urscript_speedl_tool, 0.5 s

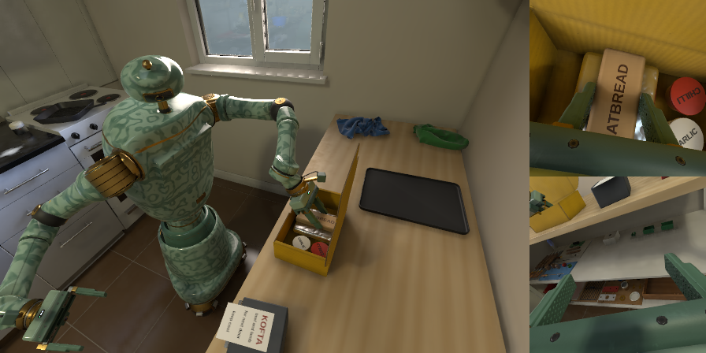R -503 652 248, 97 22 -4, -8 19 -98, 110. L 138 619 523, 54 79 -27, -44 -1 -90, 54. Base. Camera 670, -5 63 77, 100 7 0

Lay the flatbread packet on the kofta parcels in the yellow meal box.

speedl(in_tool([0.137, -0.060, 0.030, 0.06, 0.03, 0.04]), a=5) # right
rq_move(79) # right
speedl(in_tool([0.033, -0.001, -0.048, 0.01, -0.01, 0.01]), a=5) # left
rq_move(95) # left
set_base([0.000, 0.000, 0.000])
